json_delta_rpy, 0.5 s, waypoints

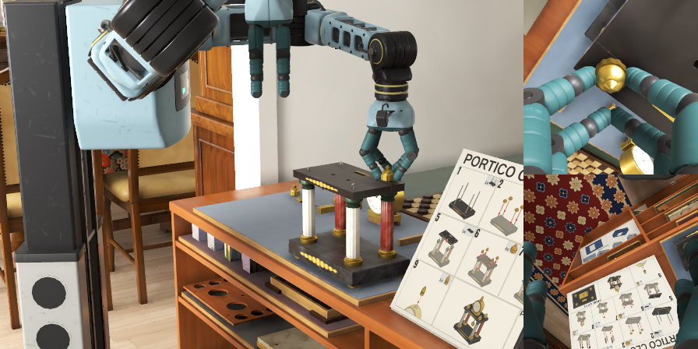R 268 -231 424, 0 0 -100, 0 100 0, 112, tips 19 -66 131, 19 66 131, -19 66 131, -19 -66 131. L 482 90 207, 0 1 -100, -94 33 1, 17, tips 18 17 130, 19 -17 131, -19 -5 126, -19 5 127. Base. Camera 276 -1463 603, -2 97 -25, 100 1 -2

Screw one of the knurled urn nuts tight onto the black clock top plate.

{"right": {"position": {"x": 0.1, "y": -0.4, "z": -0.1}, "index": {"index_x": 0.0, "index_y": -0.1, "index_z": 0.0}, "middle": {"middle_x": 0.0, "middle_y": -0.1, "middle_z": 0.0}}, "left": {"position": {"x": 9.0, "y": -5.9, "z": 0.5}, "rotation": {"roll": -0.3, "pitch": -0.3, "yaw": -32.8}, "grip": 0.02, "thumb": {"thumb_x": 0.1, "thumb_y": -18.8, "thumb_z": -8.5}, "index": {"index_x": 0.0, "index_y": 29.9, "index_z": -15.9}, "middle": {"middle_x": 0.0, "middle_y": 16.7, "middle_z": -10.1}, "ring": {"ring_x": 0.0, "ring_y": -16.2, "ring_z": -9.2}}, "base": {"forward": -0.1, "left": -0.1, "turn_left": 0.0}}
